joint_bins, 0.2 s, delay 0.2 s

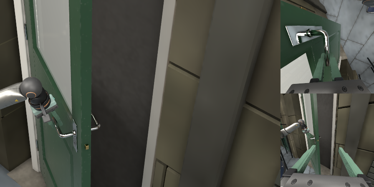R joints 11 25 -1 136 -92 65 -23, 368 -55 1023, 32 95 -7, 94 -32 -8, 80. L joints -38 60 63 128 -113 103 -68, 296 507 906, 32 19 -93, -90 -24 -36, 15. Torso joints 262. Camera 277 -705 2061, 19 75 -64, 98 -19 7

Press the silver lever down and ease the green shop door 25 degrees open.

128 128 128 128 129 128 128 255 128 128 128 128 128 128 129 143 128
